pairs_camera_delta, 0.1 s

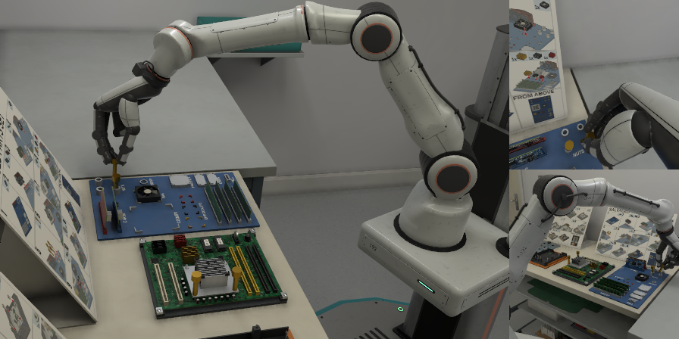R -312 -31 1436, -8 98 18, -89 -15 42, 7, tips 21 52 176, 34 80 178, 8 80 177, -15 61 80, -31 59 72. Base. Camera 791, 11 -86 -49

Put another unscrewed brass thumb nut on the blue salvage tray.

position x=-1 y=+0 z=+8 rotation rx=-0.5 ry=-0.1 rz=+0.0 grip=-7 thumb thumb_x=+1 thumb_y=+17 thumb_z=-6 index index_x=-2 index_y=-9 index_z=-3 middle middle_x=+0 middle_y=-7 middle_z=-3 ring ring_x=+0 ring_y=+0 ring_z=+0 little little_x=+1 little_y=+0 little_z=+0 | base forward=+0 left=+0 turn_left=+0.0
